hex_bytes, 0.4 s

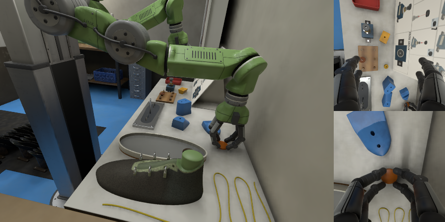R 212 328 411, 0 100 0, 99 0 -17, 13, tips 19 -13 146, 18 16 146, -18 15 146, -18 -17 146. L 86 155 809, 28 95 13, 95 -25 -17, 126, tips 18 74 147, 18 -74 147, -18 -74 147, -18 74 147. Base. Camera 349, 3 47 88, 100 -7 0

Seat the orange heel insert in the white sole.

79A786618800800800FFF8018277E68007C57CE8007BD7CD80083F7CD800800800800800800000800800800800800800800800800800800800800800800
